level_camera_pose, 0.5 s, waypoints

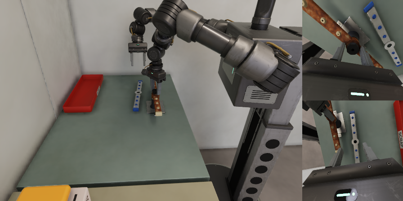R -74 397 1101, 3 87 -48, -100 0 -7, 61. L 28 484 924, 0 100 0, -57 0 82, 46. Base. Camera 1442, 0 51 86, 100 -1 0
R482599525503587452400500493061 L507621481500600500443500582046 B500500500

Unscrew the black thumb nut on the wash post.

L507621481500600500492500600046
